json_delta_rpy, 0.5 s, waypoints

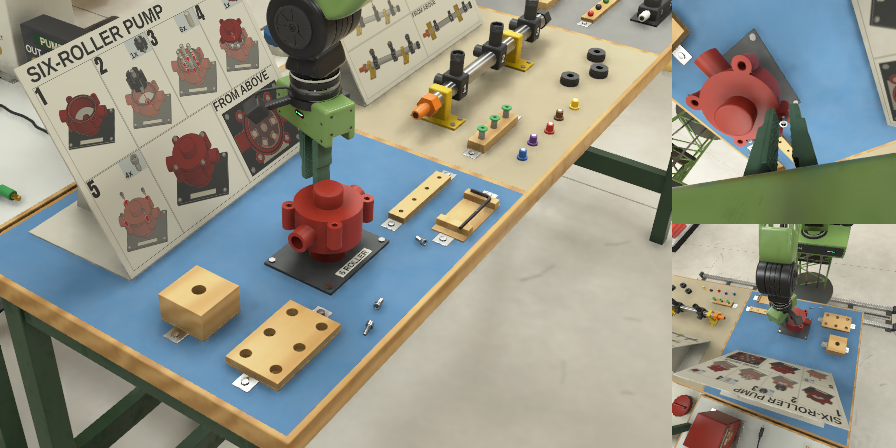R 812 38 85, 0 0 -100, 95 -32 0, 15. Camera 179 902 795, 46 -66 -59, -82 -58 1

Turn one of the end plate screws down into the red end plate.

{"arm": {"position": {"x": -6.1, "y": -16.4, "z": 0.0}, "rotation": {"roll": 0.0, "pitch": -0.1, "yaw": -0.1}}}
